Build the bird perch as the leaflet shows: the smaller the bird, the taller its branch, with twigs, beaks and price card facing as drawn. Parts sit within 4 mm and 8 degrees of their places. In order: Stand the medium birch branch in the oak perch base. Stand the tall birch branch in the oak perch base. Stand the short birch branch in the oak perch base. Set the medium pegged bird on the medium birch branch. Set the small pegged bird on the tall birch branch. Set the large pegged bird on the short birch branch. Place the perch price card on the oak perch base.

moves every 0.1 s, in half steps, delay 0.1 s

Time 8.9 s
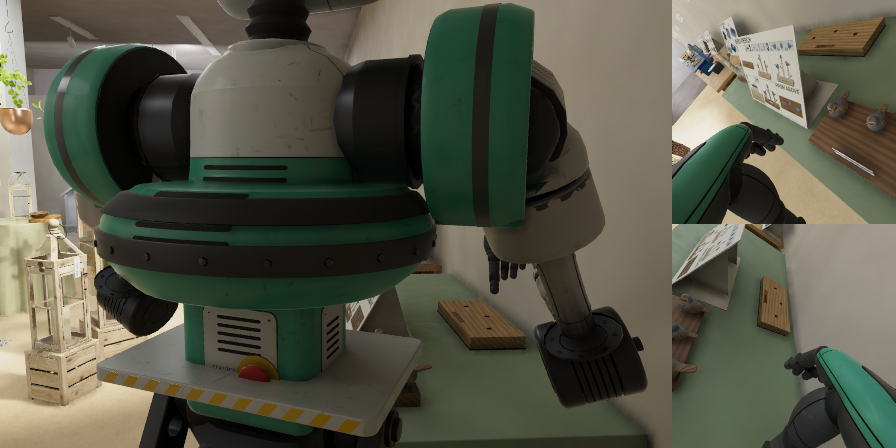C507 R567549479500600501538499592096t515488623i521606624m504606625r487607622l472604602e558548385 L479562524500600500462501408096t515512623i521394624m504394625r487393622l472396602e412547446

B484555484
B483553484
B484551485
B485550485
B486547486
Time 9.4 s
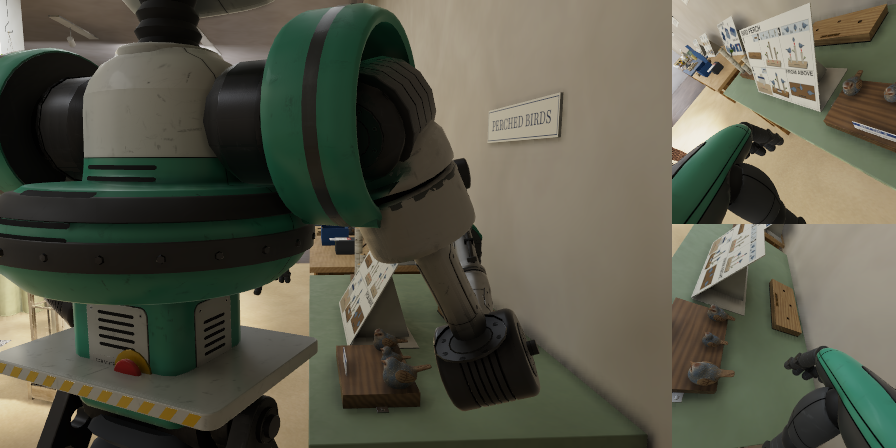C507 R544548477500600501543499590096t515488623i521606624m504606625r487607622l472604602e530548384 L459562527500600500457501410096t515512623i521394624m504394625r487393622l472396602e388547453

B487544487
B488540488
B489537489
B489533490
B491529492
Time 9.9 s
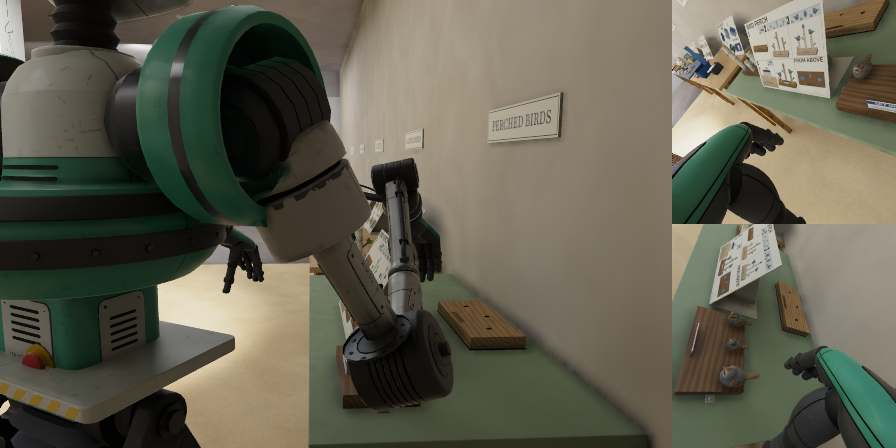C507 R527549476500600501547499588096t515488623i521606624m504606625r487607622l472604602e510548384 L444562531501600500453500412096t515512623i521394624m504394625r487393622l472396602e370547459

B492525493
B494520494
B495515495
B497510497
hold
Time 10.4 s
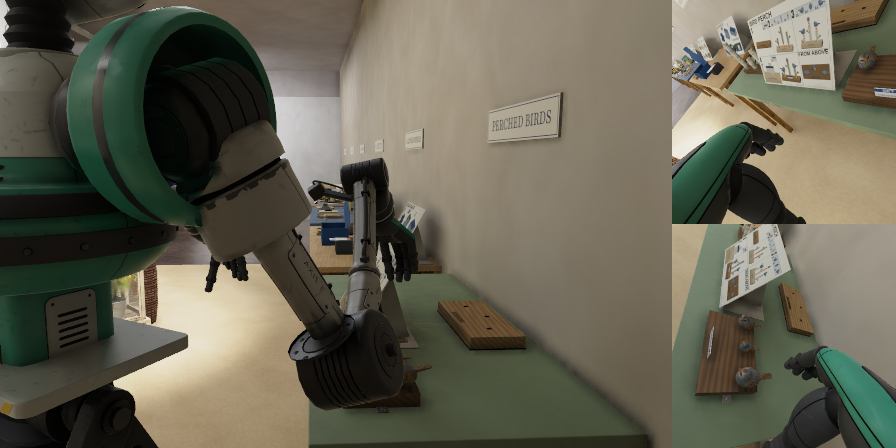C507 R517548476500600501549499587096t515488623i521606624m504606625r487607622l472604602e500548384 L436562532501600500451501413096t515512623i521394624m504394625r487393622l472396602e362547462

hold
hold
hold
hold
hold
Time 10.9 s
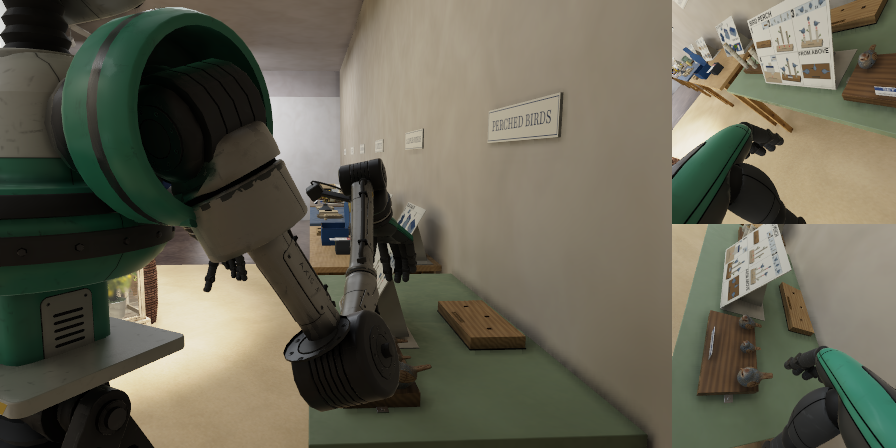C507 R517549476500600501549499587096t515488623i521606624m504606625r487607622l472604602e500548384 L436562532500600500451500413096t515512623i521394624m504394625r487393622l472396602e362547462

hold
Rr500497501
Ri501500500m501500500r500476499l501488505
Ri502500500m502500500r501442481l505457504
Rr502439455l507437481
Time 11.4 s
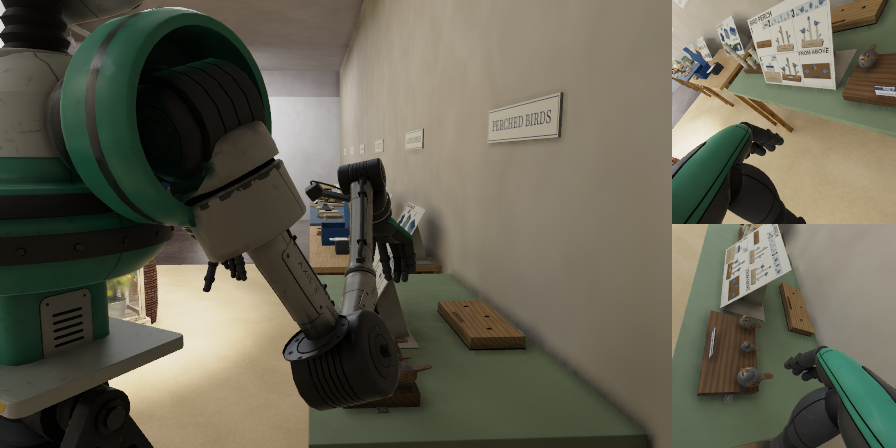C507 R517549476500600501549499587096t515488623i522605624m504606625r487592622l472598605e500548384 L436562532500600500451500413096t515512623i521394624m504394625r487393622l472396602e362547462

Ri502500500r503460449l506449455
Rr502488463l502476457
Rl500498476
Rl501500494
Rr500500498l501501496
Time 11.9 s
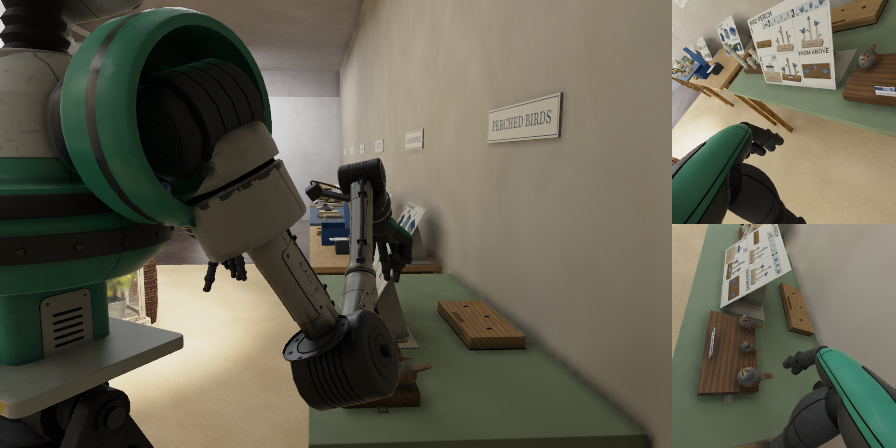C507 R517549476500600501549499587096t515488623i524605624m506606625r490540568l478539563e500548384 L436562532500600500451500413096t515512623i521394624m504394625r487393622l472396602e362547462

Lr500504501
Li501500500m501500500r500524499l501512505
Rl500500499 Li502500500m502500500r501558481l504543504
Lr502560455l507563481
Li502500500r503540449l506552456
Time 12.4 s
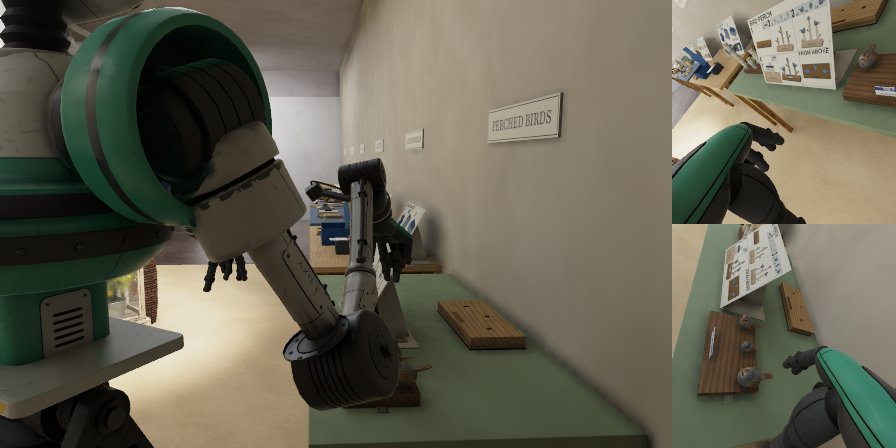C507 R517549476500600501549499587096t515488623i524605624m506606625r490540566l479539560e500548384 L436562532500600500451500413096t515512623i523395624m506394625r488448604l476437606e362547462

Ll503524456
Ll501503476
Ll500498493
R497494502500502500500t500504501i500493501m500496500 L499500498500504500500t500497501i500507501m500504500r500499496l500499496
R485482513500506500500t500509501i500488501m500491500 L496502498500514500500t500491501i500512501m500509500
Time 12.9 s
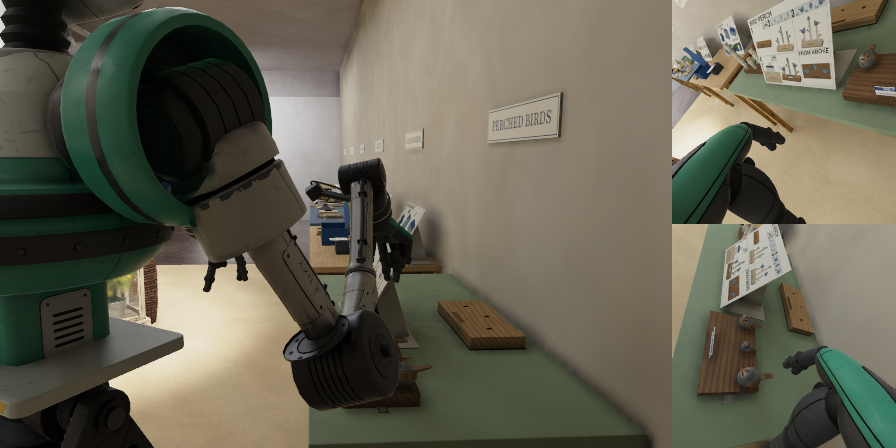C507 R517548476500600501550499587096t515488623i524604625m506606625r490540566l479539560e499548384 L436562532500600500450500413096t515512623i524396625m506394625r490460569l479461562e362547462

R473470522499510498500t500511501i500486501m500488500 L491502496500528500500t500489501i500514501m500512500
R469466527497512499500t500513500i500488500m500488500 L484504493500540500500t500489500i500512500m500512500
R473470522497510499500t500512500i500489500m500488500 L481506490500548500500t500489500i500511500m500512500
R486482512t500513500i500489500m500488500 L481508490499554498500t500487500i500511500m500512500
Rt500507500i500496500m501488500 L481508490499558498500t500487500i500504500m500511500
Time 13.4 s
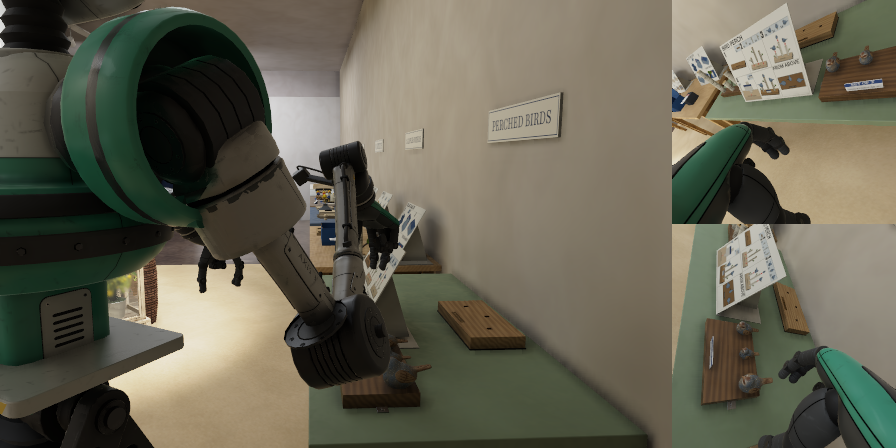C507 R511542481500600500556500583063t515507624i524584626m506587625r490540566l479539560e498546393 L432564530500600501423500436065t515494624i524416626m506413625r490459566l478461560e354545463

Rt500506500i500496500m501495500 L480506489499560498500t500495500i500504500m500505500
Rt499500500i500499500m500499500 L480506489500560500500t500496500m500504500
R500500500t500508499i500495499m500498499r500501499l500500499 L481506490500560500500t500497500i500503500
Rt500502500i500499500m500498500l501500500 L481508490497558499500t500501500i500501500m500501500
Rt501507500i500497500m500496500r500500499l500500499 L480508489497558499500t500498500i500502500m500502500
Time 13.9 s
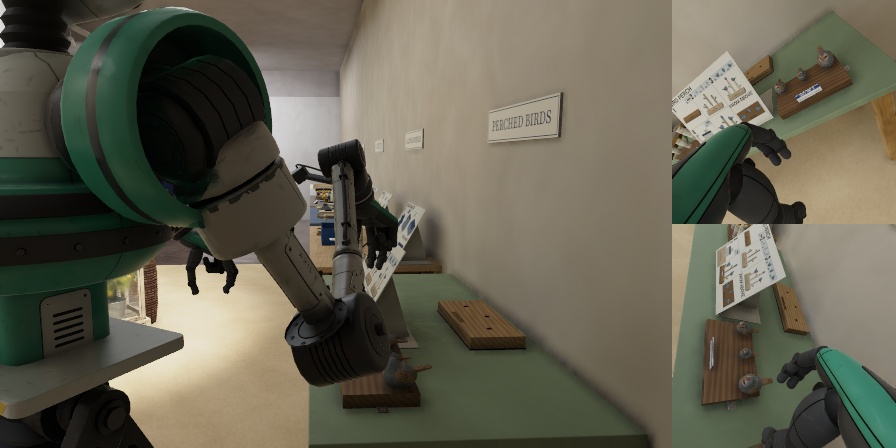C507 R511542481500600500556500583049t515515624i524578625m506580625r490541566l479539559e498546394 L427566528500600500402500482051t515486624i524421626m506420625r490459566l478461560e348540467

Rt500499500i500501500m500499500r500500501l500500501 L480508489500558500500t500499500i500500499m500501500
Rt500499500 L480508489500560500500t500499500i500500499
Rm500501500 L481506490500558500500i500499500
L483506491498554501500
L484506493498546501500
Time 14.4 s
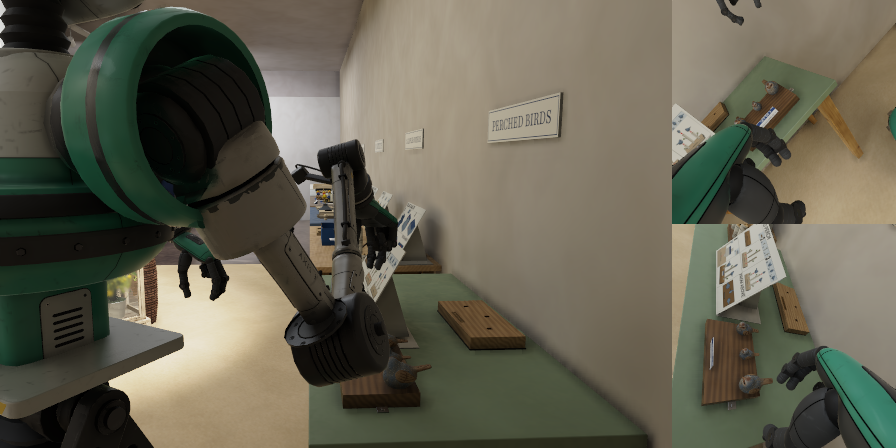C507 R511542481500600500556500583050t515514624i524579625m506579625r490540567l479539560e498546394 L422568525500600500405500532050t515486624i524420625m506421625r490459566l478461560e349536473

Rr500500499 L489506493498536501500
L493502495500524500500
L496500498500512500500
L497500499500504500500
hold
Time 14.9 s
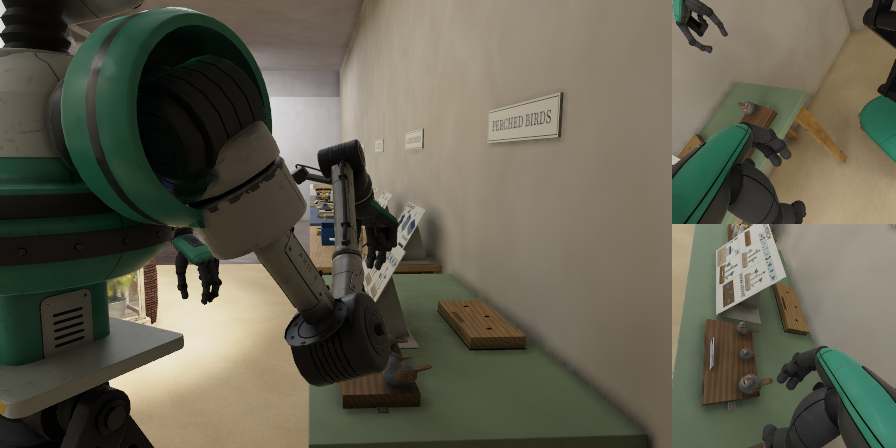C507 R511542481500600500556500583050t515514624i524579625m506579625r490540566l479539560e498546394 L421569524500600500413500550050t515486624i524421625m506421625r490459566l478461560e351534475

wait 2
B502501499
B504504499
B507506498
B509508497
R498500504500500500500 B512510496
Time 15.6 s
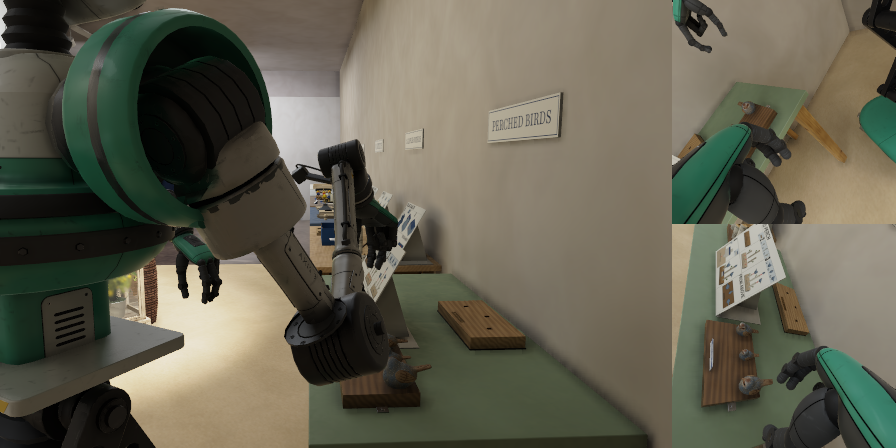C507 R511542483500600500556500583050t515514624i524579625m506579625r490540566l479539560e498546396 L421568526500600500413500550050t515486624i524421625m506421625r490459566l478461560e351534478

B514513496
B517515495
B519517494
B522520493
B525522492
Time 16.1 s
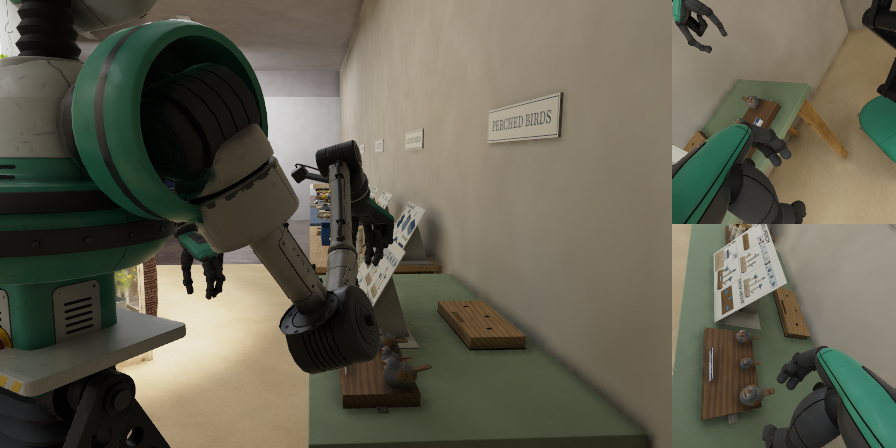C507 R510542492500600500558500582050t515514624i524579625m506579625r490540566l479539560e495546406 L421568537500600500414500551050t515486624i524421625m506421625r490459566l478461560e350534491

B527523491
B529525491
B531527490
B534529489
B535530489
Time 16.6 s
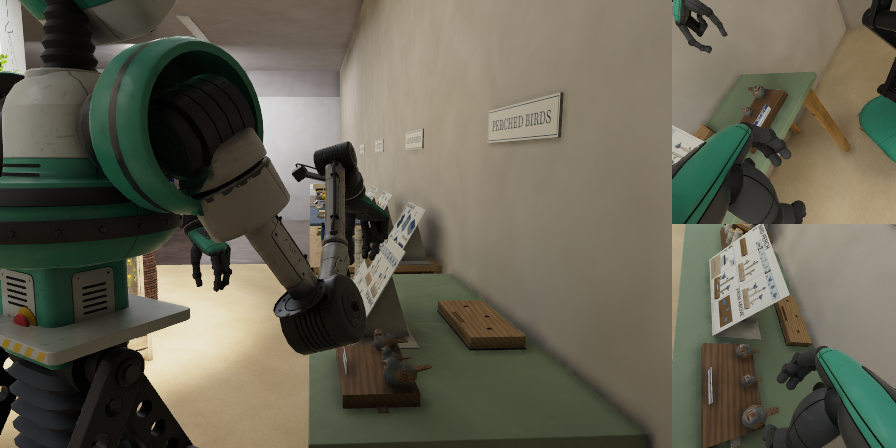C507 R510542507500600500560500580050t515514624i524579625m506579625r490540566l479539560e492546423 L422568555500600500416500554050t515486624i524421625m506421625r490459566l478461560e349534513

B537533489
B539534488
B541535487
B542536487
B543538486
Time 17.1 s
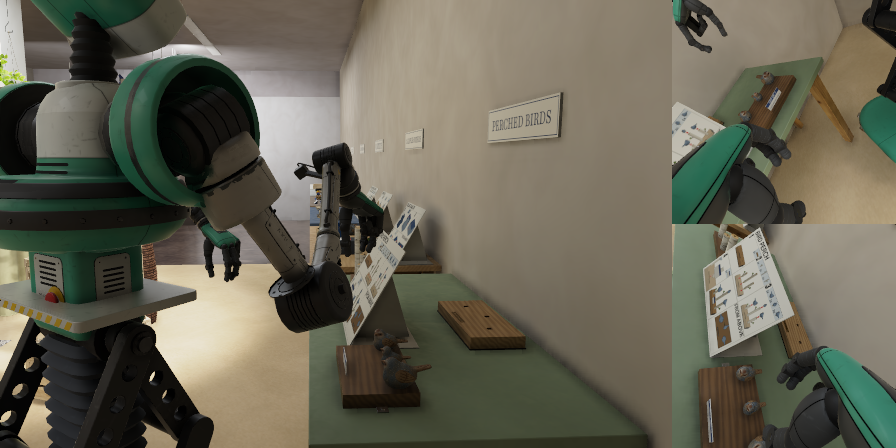C507 R510542529500600500564500577050t515514624i524579625m506579625r490540566l479539560e488546445 L424569580500600500418500558050t515486624i524421625m506421625r490459566l478461560e349534541

B544539486
B546539486
B547540486
B548541485
B548542484
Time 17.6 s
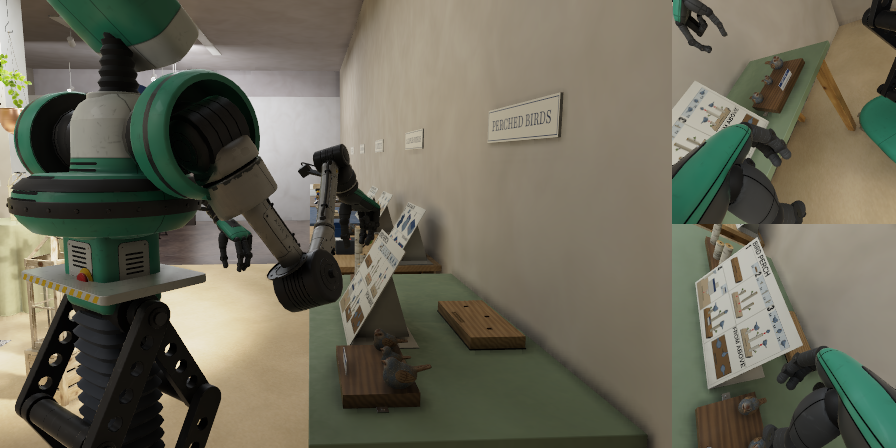C507 R511542553500600500567500574050t515514624i524579625m506579625r490540566l479539560e485546471 L427569609500600500421500561050t515486624i524421625m506421625r490459566l478461560e351534574

B549542484
B549543485
B549543485
B549543485
B550542484
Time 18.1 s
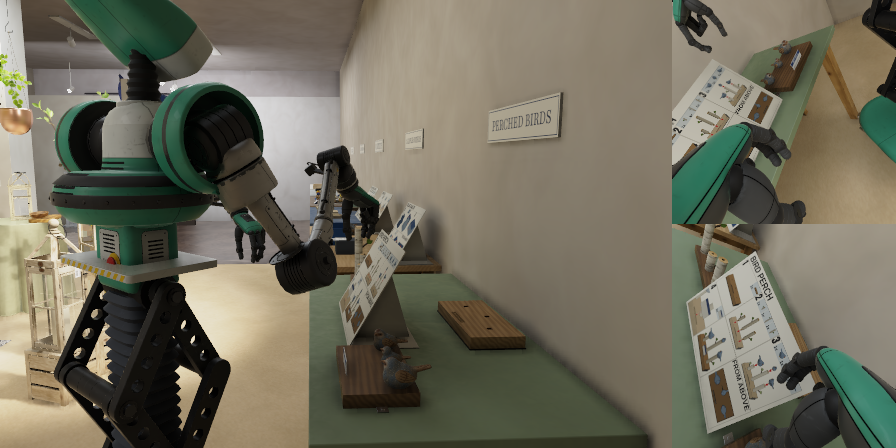C507 R513542580500600500571500570050t515514624i524579625m506579625r490540566l479539560e483546500 L433569640500600500425500566050t515486624i524421625m506421625r490459566l478461560e355534609

R501500499 B550542484
B549542484
B548542485
B548542485
B548541486
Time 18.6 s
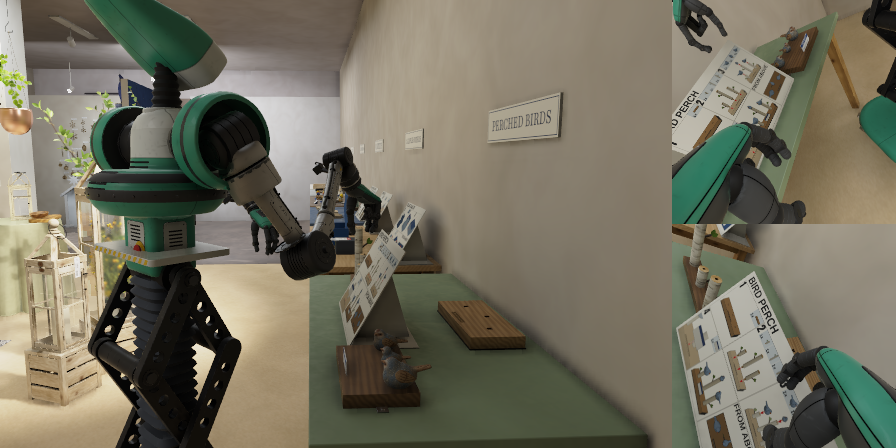C507 R517542607500600500575500566050t515514624i524579625m506579625r490540566l479539560e483546528 L440569671500600500428500570050t515486624i524421625m506421625r490459566l478461560e361534644

B546540486
B545539486
B544538486
B543537486
B541536487
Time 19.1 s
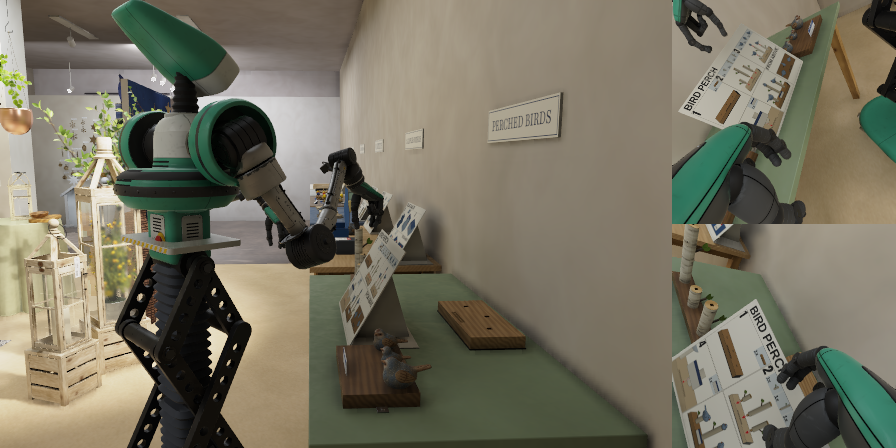C507 R522542631500600500578500562050t515514624i524579625m506579625r490540566l479539560e484546553 L448569699500600500432500573050t515486624i524421625m506421625r490459566l478461560e368534676

B540535487
B538533488
B536531489
B534530490
B533528490
